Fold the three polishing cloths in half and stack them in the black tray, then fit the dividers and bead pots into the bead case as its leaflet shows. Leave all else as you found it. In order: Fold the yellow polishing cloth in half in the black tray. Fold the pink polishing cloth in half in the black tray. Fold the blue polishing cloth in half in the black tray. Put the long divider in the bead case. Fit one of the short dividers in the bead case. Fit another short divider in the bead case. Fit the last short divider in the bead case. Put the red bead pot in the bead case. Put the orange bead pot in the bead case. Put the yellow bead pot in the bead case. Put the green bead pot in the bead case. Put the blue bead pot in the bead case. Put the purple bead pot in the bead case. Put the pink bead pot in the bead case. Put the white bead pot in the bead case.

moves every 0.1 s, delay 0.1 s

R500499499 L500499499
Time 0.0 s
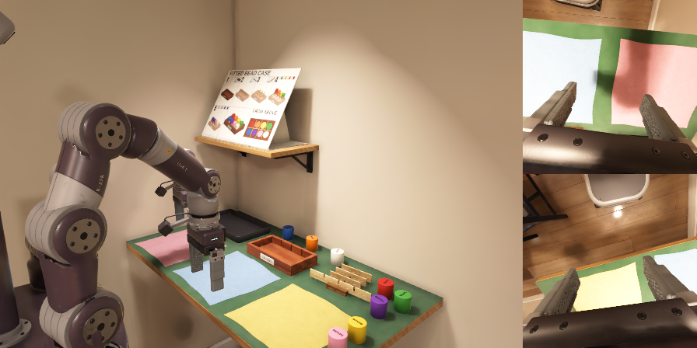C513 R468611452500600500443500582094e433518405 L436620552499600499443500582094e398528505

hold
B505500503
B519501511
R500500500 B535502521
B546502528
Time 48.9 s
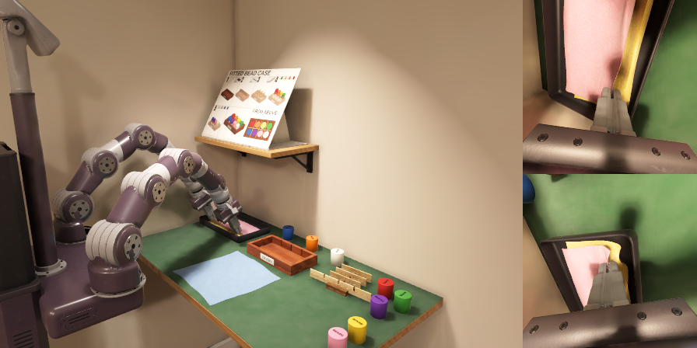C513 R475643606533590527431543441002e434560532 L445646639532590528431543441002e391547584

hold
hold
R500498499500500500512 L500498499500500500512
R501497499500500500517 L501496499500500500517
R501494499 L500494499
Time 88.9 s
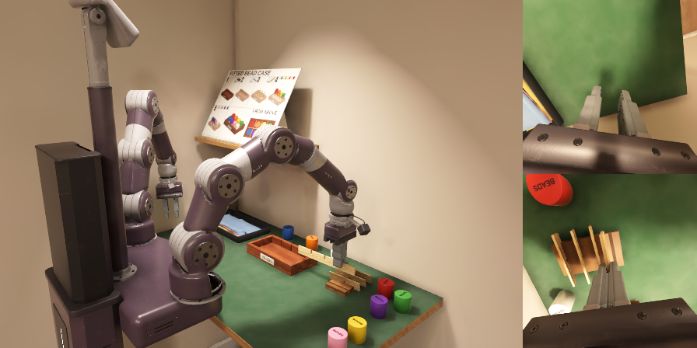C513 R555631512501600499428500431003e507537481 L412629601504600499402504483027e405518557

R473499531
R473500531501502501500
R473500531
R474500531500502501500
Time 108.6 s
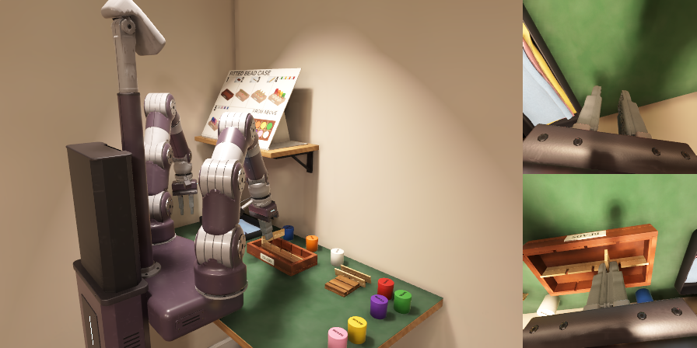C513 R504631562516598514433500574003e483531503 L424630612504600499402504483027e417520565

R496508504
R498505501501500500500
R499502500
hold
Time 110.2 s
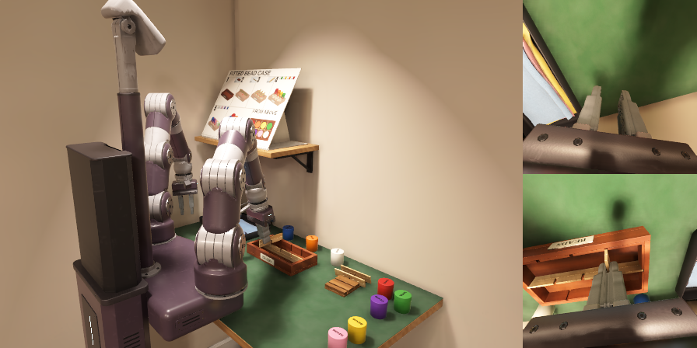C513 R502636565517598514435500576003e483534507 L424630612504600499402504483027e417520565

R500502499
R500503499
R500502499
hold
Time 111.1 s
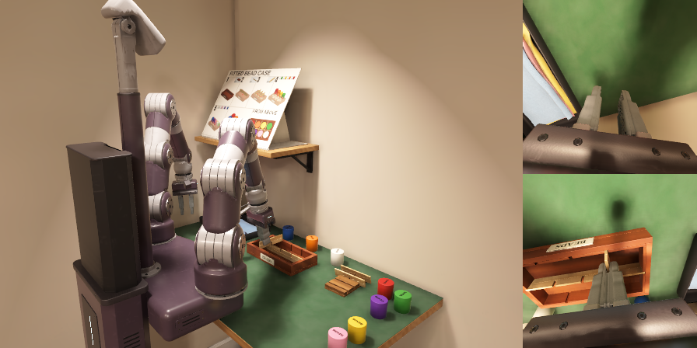C513 R502638565517598513435500576003e483535508 L424630612504600499402504483027e417520565

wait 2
R500502499
R500504499
R500505499
R500504499
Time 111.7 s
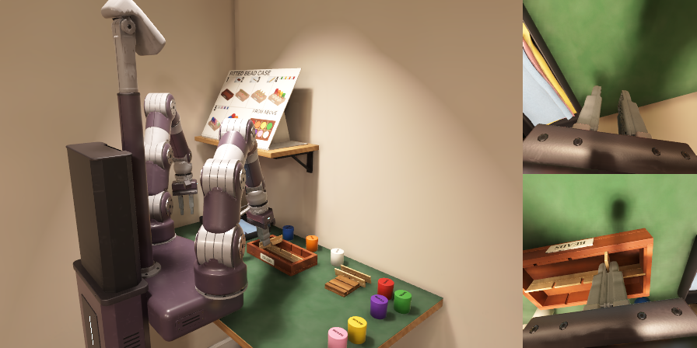C513 R502639565517598513435501576003e483536508 L424630612504600499402504483027e417520565

R500504498
R500504498
hold
R500501499
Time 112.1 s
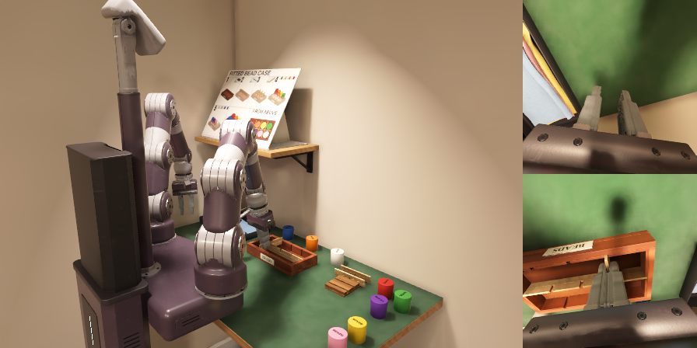C513 R502641565517598514435500576003e484537509 L424630612504600499402504483027e417520565

hold
hold
R500501499
R500503499
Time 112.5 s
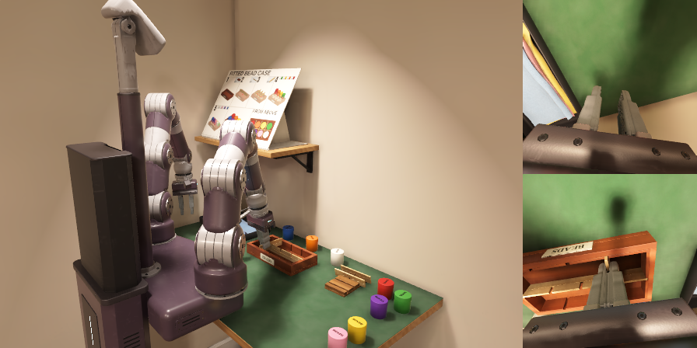C513 R502641565517598514435500576003e484537510 L424630612504600499402504483027e417520565

R500504498
R500504498
R500504498
R500503499
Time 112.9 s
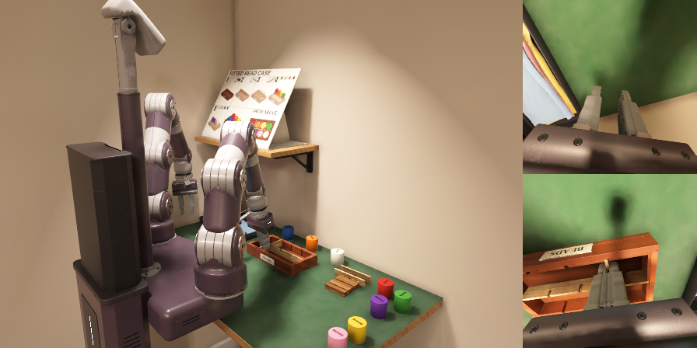C513 R502643565516598514435500576003e484538510 L424630612504600499402504483027e417520565

R500502499
hold
hold
R500501499500500500512
R500499499500500500515
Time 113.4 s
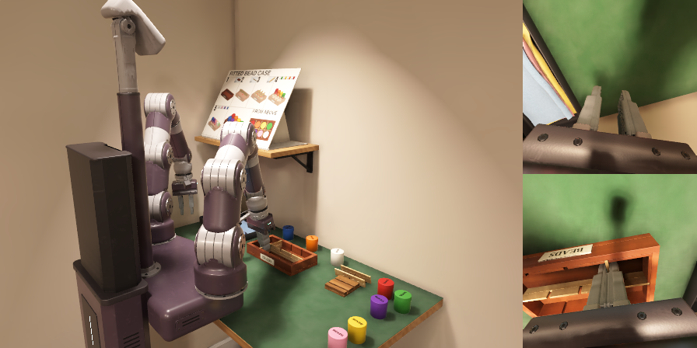C513 R502643565516598513435500576003e484538511 L424630612504600499402504483027e417520565

R500496499
R500492499
R500488498
R500484498
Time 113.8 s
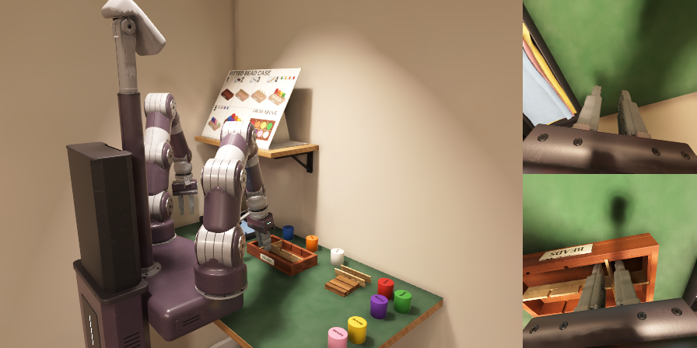C513 R502642565516598513435501576018e484537510 L424630612504600499402504483027e417520565

R500482497
R501482496
R501488497
hold
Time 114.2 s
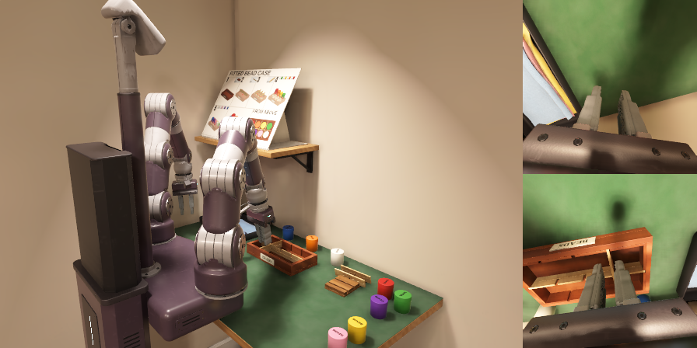C513 R502636564516598514435500576018e483534506 L424630612504600499402504483027e417520565

R500499499
hold
R501499498
R505498494500497500500
R511498489500493500500
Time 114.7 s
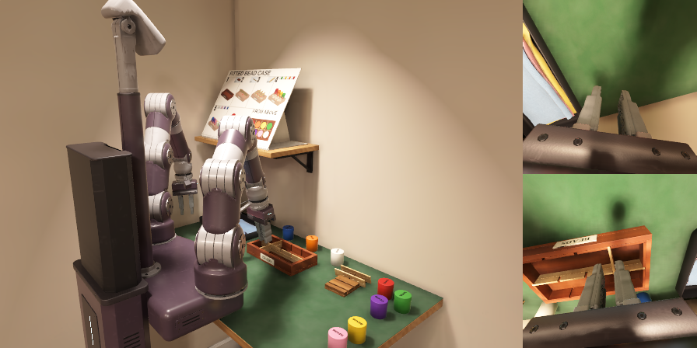C513 R503635564516598513435501576018e483533506 L424630612504600499402504483027e417520565

R517498484501488500500
R521497480500485500500
R522496478500484500500
R522496478500484500500
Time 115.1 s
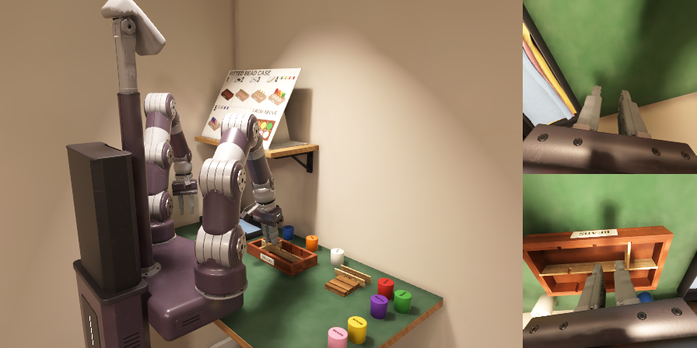C513 R509634558514598516424500565018e486531501 L424629612504600499402504483027e417520565

R522497477500484500500
R523497477500484500500
R523497477500484499500
R523497478500484499500
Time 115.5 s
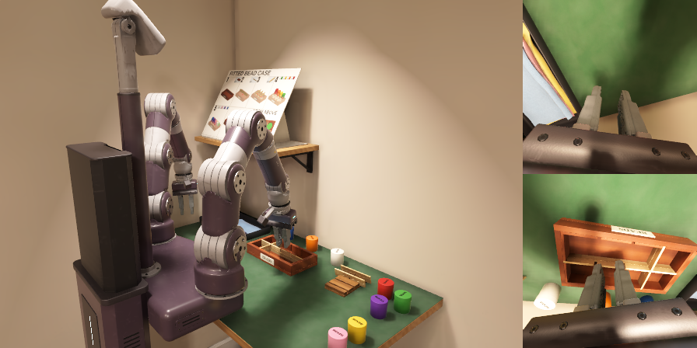C513 R518633549509598519411500546018e491529495 L424630612504600499402504483027e417520565

R522498478499484500500
R522497478499484500500
R523497477500484500500
R523497477500484500500
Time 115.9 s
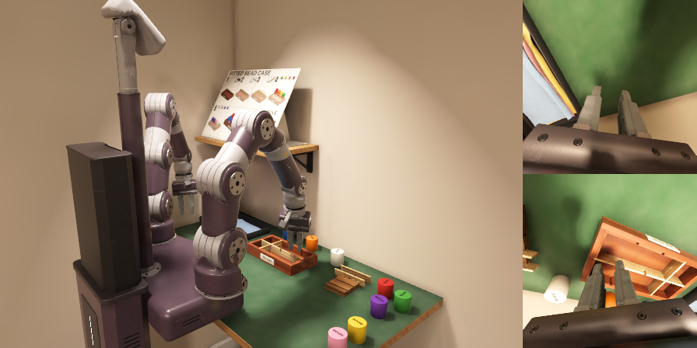C513 R528632540505598521403500524018e495528490 L424630612504600499402504483027e417520565

R522497477499484499500
R522498478499484499500
R522498480500483500500
R523499481500483500500
